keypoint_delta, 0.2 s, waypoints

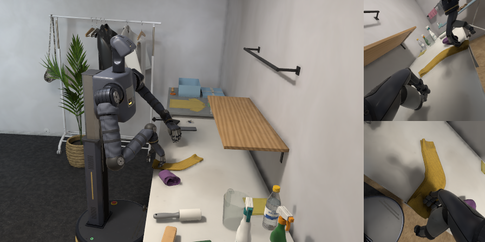R -117 904 1679, -37 93 0, 93 37 0, 61, tips 15 10 124, 21 87 125, 4 86 125, -13 85 122, -28 86 109. L 1 886 1967, 21 92 -33, -50 39 77, 0, tips 10 -43 121, 21 -48 125, 4 -52 126, -13 -51 122, -27 -53 109. Base. Camera 1042, 2 35 94, 100 -6 0

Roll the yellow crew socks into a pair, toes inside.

R485504499498501501508501501t500499500i500502500m500502500r501501500l500501500 L500500499500500500500500500t499500499i500501499m500502499r500500500 B500500500
